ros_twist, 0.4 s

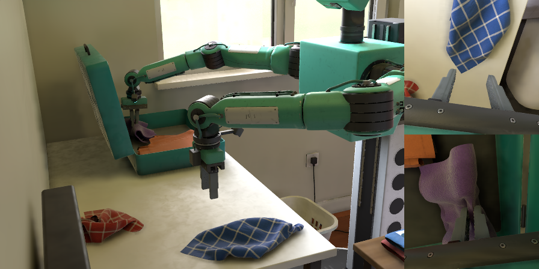R 649 -726 846, 6 -1 -100, 100 0 6, 9. L 649 230 942, -1 1 -100, 1 100 1, 51. Base. Camera 1011 1218 1460, -31 -89 -33, -94 35 -4

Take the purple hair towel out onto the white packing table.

right_twist: {linear: {x: -0.012, y: -0.001, z: 0.164}, angular: {x: 0.01, y: -0.11, z: -0.01}}
right_gripper: {position: 0.005}
left_twist: {linear: {x: 0.000, y: 0.001, z: 0.000}, angular: {x: 0.00, y: 0.00, z: 0.00}}
left_gripper: {position: 0.051}
cmd_vel: {linear: {x: 0.000, y: 0.000}, angular: {z: 0.000}}
